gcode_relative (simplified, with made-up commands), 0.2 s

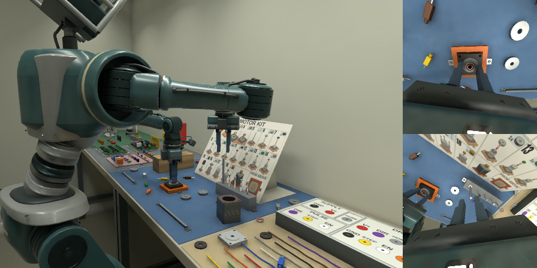R 467 -200 173, -1 -1 -100, 50 -86 1, 22. L 379 -27 44, 1 -1 -100, -50 -87 0, 31. Base. Camera -302 -791 386, 73 66 -16, 67 -74 1

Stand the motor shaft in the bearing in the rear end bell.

T2 G91 G1 X-0.1 Y0.0 Z1.4
